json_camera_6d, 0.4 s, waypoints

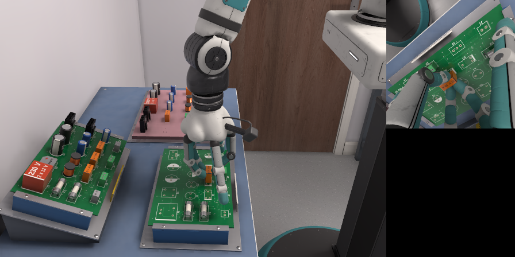R 30 87 749, 2 88 47, -100 -1 6, 10, tips 0 -14 146, 100 -32 140, 7 10 147, -7 10 146, -89 -29 145. Base. Camera 516, -1 -86 -51
{"arm": {"position": [0.030, 0.087, 0.749], "rotation": [-0.059, 0.468, -0.882, -0.998, -0.011, 0.061], "gripper": 0.010, "thumb": [0.000, -0.014, 0.146], "index": [0.100, -0.032, 0.140], "middle": [0.007, 0.010, 0.147], "ring": [-0.007, 0.010, 0.146], "little": [-0.089, -0.029, 0.145]}, "base": [0.000, 0.000, 0.000]}

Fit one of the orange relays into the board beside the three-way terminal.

{"arm": {"position": [0.030, 0.091, 0.753], "rotation": [-0.058, 0.468, -0.882, -0.998, -0.011, 0.061], "gripper": 0.000, "thumb": [0.000, 0.000, 0.138], "index": [0.100, -0.033, 0.140], "middle": [0.003, -0.002, 0.140], "ring": [-0.003, -0.001, 0.140], "little": [-0.089, -0.029, 0.145]}, "base": [0.000, 0.000, 0.000]}
